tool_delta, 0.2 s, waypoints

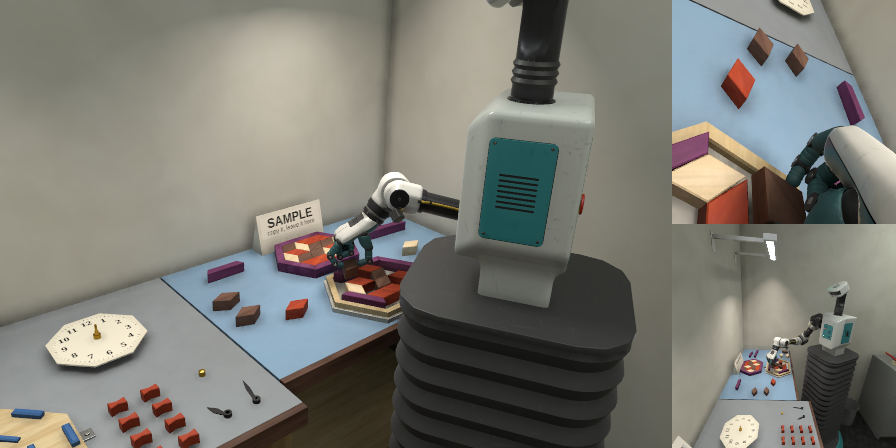R 48 669 1290, 0 100 0, -99 0 -16, 19, tips 17 23 107, 17 69 108, 7 45 63, -10 42 56, -22 42 51. Base. Camera 730, 1 39 92, 100 -2 0

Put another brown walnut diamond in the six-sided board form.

R500500501500500500485t500505498i500494498m500500500r499500501l500500500 B500500500
